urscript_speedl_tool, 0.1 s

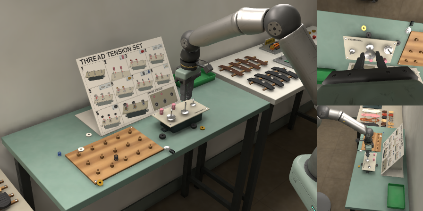R 137 703 1290, 0 100 0, -61 0 -79, 32. Base. Camera 1685, 2 50 86, 100 -4 0

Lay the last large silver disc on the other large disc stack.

speedl(in_tool([0.002, -0.005, 0.032, 0.00, 0.00, 0.00]), a=5)
rq_move(190)
set_base([0.000, 0.000, 0.00])
